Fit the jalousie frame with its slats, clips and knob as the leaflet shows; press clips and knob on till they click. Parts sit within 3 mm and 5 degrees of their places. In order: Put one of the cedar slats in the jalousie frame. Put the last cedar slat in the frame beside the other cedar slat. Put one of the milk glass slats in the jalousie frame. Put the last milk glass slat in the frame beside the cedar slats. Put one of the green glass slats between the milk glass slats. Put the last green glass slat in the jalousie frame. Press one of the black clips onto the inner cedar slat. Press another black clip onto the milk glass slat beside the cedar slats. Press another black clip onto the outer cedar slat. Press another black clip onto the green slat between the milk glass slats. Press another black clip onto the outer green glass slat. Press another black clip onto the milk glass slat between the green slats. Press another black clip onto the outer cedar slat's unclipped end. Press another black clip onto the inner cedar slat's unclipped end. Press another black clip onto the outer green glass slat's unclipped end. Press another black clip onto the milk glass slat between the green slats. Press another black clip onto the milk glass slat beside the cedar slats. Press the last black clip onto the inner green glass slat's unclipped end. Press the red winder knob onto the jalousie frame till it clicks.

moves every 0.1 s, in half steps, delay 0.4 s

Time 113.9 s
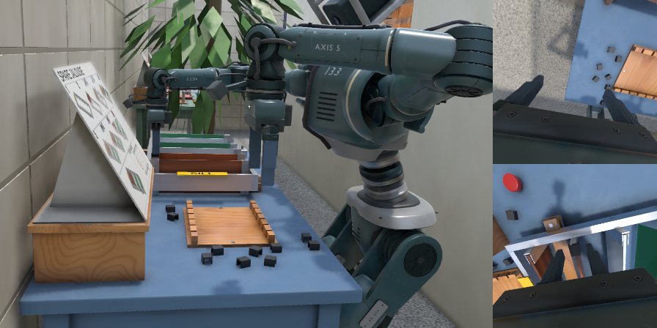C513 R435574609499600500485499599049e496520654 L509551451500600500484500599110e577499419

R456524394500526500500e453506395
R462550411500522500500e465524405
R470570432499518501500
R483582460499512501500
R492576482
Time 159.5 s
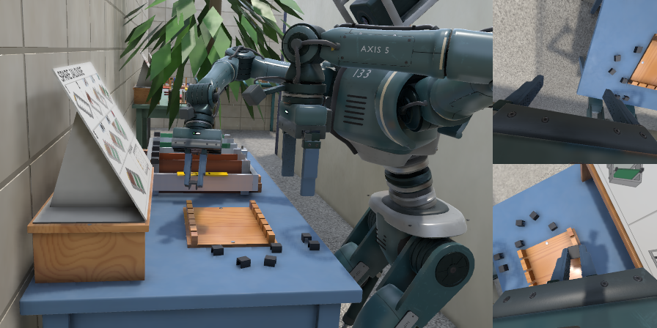C513 R472574519495587451400499508018e498506619 L523551439500600500484500599110e592499408

R458488632503532500500e556502578
R457486634501532499500e559508572
R457486634500532500500e560512565
R457486636500534500500e559510557
R457488636500534500500
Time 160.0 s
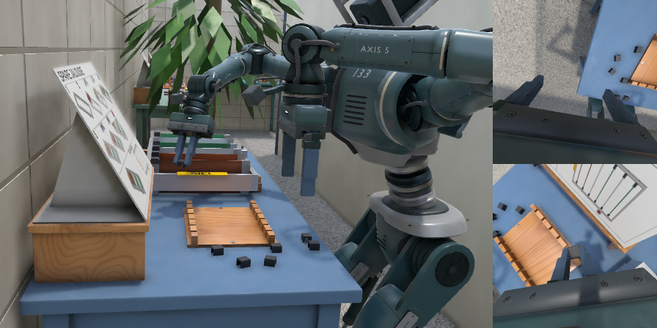C513 R460570556480587455408499538018e512505644 L523551439500600500484500599110e592499408

R457486634501532501500
R457486634501532501500
R457486636500534500500
R459486636500534500500e529504518
R459486636503532500500
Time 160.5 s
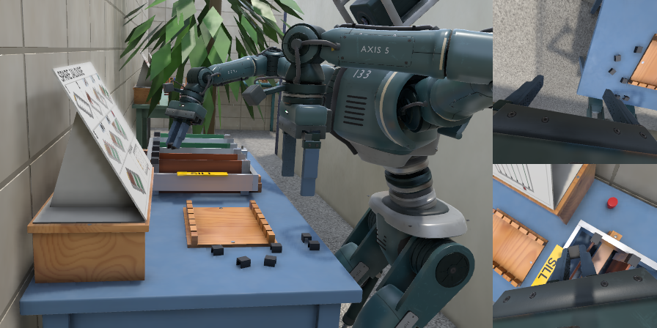C513 R449566592468587462424500565018e527509659 L523551439500600500484500599110e592499408

R458486638503532500500
R457488636500534500500
R458486638500534500500
R459488636501534501500
R459494634501532501500e468494479
